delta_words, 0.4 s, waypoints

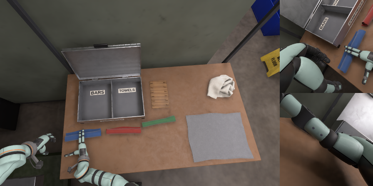R -359 1069 54, -25 87 43, -1 -45 89, 81, tips 103 3 28, 23 121 81, 5 131 83. L -421 798 24, -5 96 -27, -18 -27 -94, 45, tips 13 -11 105, 18 -68 106, 3 -68 105. Base. Camera 1891, 0 94 35, 100 0 0

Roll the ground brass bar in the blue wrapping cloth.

R left 3 down 3 away 24 tipaway 0t500500500i500500500m499500500 L right 0 tipaway 0 close 1t500500500i500500500m500500500 B500500500
